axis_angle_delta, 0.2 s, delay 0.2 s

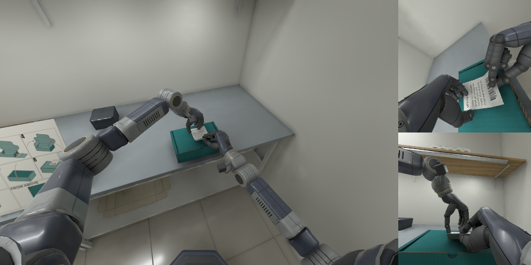R 570 -23 902, 55 70 -46, 70 -8 71, 0, tips 15 41 124, 17 49 125, 6 45 63, -10 43 56, -22 42 51. L 643 27 891, 3 8 -100, -63 77 5, 35, tips 15 -21 124, 21 -70 125, 4 -72 125, -13 -73 122, -28 -75 109. Base. Camera 113 0 1396, 71 0 -71, 1 -100 0

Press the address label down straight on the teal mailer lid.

right position: 0.5 0.0 0.4; thumb: 0.2 0.3 -0.1; index: 0.1 -0.3 -0.1; middle: 0.0 -0.1 0.0; ring: 0.0 0.0 0.0; little: 0.1 0.0 0.0
left position: -0.2 0.3 -0.9; rotation: 0.76 0.65 -0.04 1.3; gripper: 3.8; thumb: 0.0 0.0 0.0; index: 0.0 -0.6 0.1; middle: 0.0 0.0 0.0; ring: 0.0 0.0 0.0; little: 0.0 -0.1 0.0
base: 0.0 0.0 0.0
